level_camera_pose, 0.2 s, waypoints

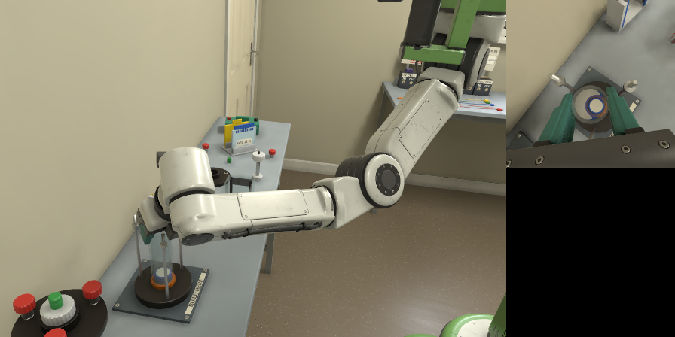R -160 463 603, -33 82 47, 81 0 58, 44. Base. Camera 619, 2 46 89, 100 -5 0
R460616401467582547581500558044 B500500500

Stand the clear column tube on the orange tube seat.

R460616401466582547581500558059
